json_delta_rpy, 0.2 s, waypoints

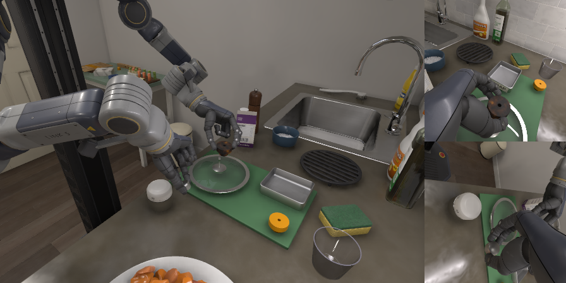R 531 -91 113, 40 11 -91, -61 77 -18, 19, tips 15 28 124, 24 62 126, 6 62 125, -10 43 56, -22 42 51. L 523 95 117, 50 -49 -71, -70 -71 0, 38, tips 15 -19 124, 24 -72 126, 6 -72 125, -10 -40 60, -21 -39 54. Base. Camera 806 -384 461, -48 71 -52, 82 57 2

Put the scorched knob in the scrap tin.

{"right": {"position": {"x": 0.3, "y": 0.0, "z": -0.1}, "grip": 0.04, "thumb": {"thumb_x": -0.8, "thumb_y": 10.8, "thumb_z": -2.5}, "index": {"index_x": -0.4, "index_y": -2.1, "index_z": -0.5}, "middle": {"middle_x": -0.2, "middle_y": -7.5, "middle_z": -3.0}, "ring": {"ring_x": -0.3, "ring_y": -0.5, "ring_z": 0.1}, "little": {"little_x": 0.4, "little_y": 0.0, "little_z": 0.0}}, "left": {"position": {"x": 38.0, "y": 7.7, "z": -4.3}, "rotation": {"roll": 2.4, "pitch": 2.4, "yaw": -0.5}, "grip": 0.24, "thumb": {"thumb_x": 1.2, "thumb_y": -17.2, "thumb_z": -3.1}, "index": {"index_x": -1.1, "index_y": 9.1, "index_z": -1.7}, "middle": {"middle_x": -0.1, "middle_y": 8.2, "middle_z": -2.3}, "ring": {"ring_x": 0.0, "ring_y": 0.0, "ring_z": -2.1}, "little": {"little_x": 0.0, "little_y": -1.0, "little_z": -1.4}}}
